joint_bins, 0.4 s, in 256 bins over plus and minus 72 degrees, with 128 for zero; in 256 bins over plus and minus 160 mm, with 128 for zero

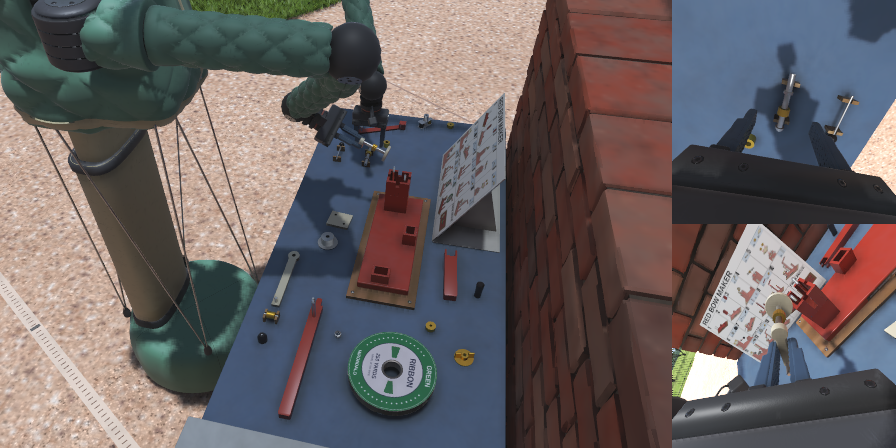R joints 89 -8 -136 114 24 -101 5, 587 158 197, 90 -3 -43, -30 -76 -58, 13. L joints 81 57 -125 113 65 -54 -25, 590 341 71, 0 0 -100, -100 1 0, 72. Torso joints 869. Base. Camera 801 -1126 1131, -15 70 -70, 98 22 0

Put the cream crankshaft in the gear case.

128 130 124 127 119 125 104 0 128 128 128 128 128 128 128 167 126 128 128 128
